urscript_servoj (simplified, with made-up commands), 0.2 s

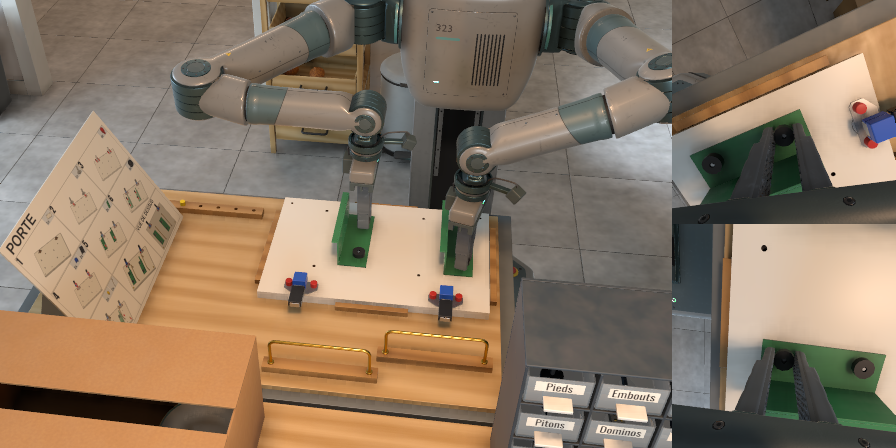R joints 86 47 -92 136 -95 89 1, 426 -194 852, 0 0 -100, 100 -3 0, 25. L joints 105 16 -114 109 -82 67 -17, 527 16 851, 0 0 -100, 96 -26 0, 24. Torso joints 628. Base. Camera 1725 -68 1935, -76 -11 -65, -13 99 -1
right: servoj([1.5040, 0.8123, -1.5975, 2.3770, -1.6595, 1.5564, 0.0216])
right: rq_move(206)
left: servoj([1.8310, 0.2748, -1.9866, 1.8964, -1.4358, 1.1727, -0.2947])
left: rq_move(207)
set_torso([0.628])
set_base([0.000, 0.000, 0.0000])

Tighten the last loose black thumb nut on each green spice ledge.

right: servoj([1.4828, 0.8157, -1.5731, 2.3798, -1.6684, 1.5690, 0.6744])
right: rq_move(255)
left: servoj([1.8027, 0.2836, -1.9514, 1.8897, -1.4484, 1.2145, -0.9470])
left: rq_move(255)
set_base([0.000, 0.000, 0.0001])
